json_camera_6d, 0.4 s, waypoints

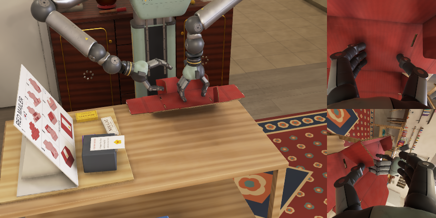R 1 -137 1874, 91 19 37, 29 -93 -22, 80, tips 0 -50 145, 23 48 147, 0 47 146, -23 48 146. L 128 -62 1891, 1 86 51, 97 -14 22, 72, tips 0 46 145, 23 -44 147, 0 -44 147, -23 -44 147. Base. Camera 934, -2 -86 -51
{"right": {"position": [0.001, -0.137, 1.874], "rotation": [-0.303, -0.307, 0.902, 0.286, -0.932, -0.221], "gripper": 0.080, "thumb": [0.000, -0.050, 0.145], "index": [0.023, 0.048, 0.147], "middle": [0.000, 0.047, 0.146], "ring": [-0.023, 0.048, 0.146]}, "left": {"position": [0.128, -0.062, 1.891], "rotation": [-0.257, -0.488, 0.834, 0.966, -0.140, 0.215], "gripper": 0.072, "thumb": [0.000, 0.046, 0.145], "index": [0.023, -0.044, 0.147], "middle": [0.000, -0.044, 0.147], "ring": [-0.023, -0.044, 0.147]}, "base": [0.000, 0.000, 0.000]}

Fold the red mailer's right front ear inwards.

{"right": {"position": [0.028, -0.139, 1.907], "rotation": [-0.301, -0.307, 0.903, 0.284, -0.933, -0.222], "gripper": 0.079, "thumb": [0.000, -0.049, 0.144], "index": [0.023, 0.048, 0.147], "middle": [0.000, 0.048, 0.146], "ring": [-0.023, 0.048, 0.146]}, "left": {"position": [0.128, -0.054, 1.896], "rotation": [-0.257, -0.491, 0.832, 0.966, -0.149, 0.211], "gripper": 0.072, "thumb": [0.000, 0.043, 0.145], "index": [0.023, -0.048, 0.147], "middle": [0.000, -0.046, 0.147], "ring": [-0.023, -0.046, 0.147]}, "base": [0.000, 0.000, 0.000]}
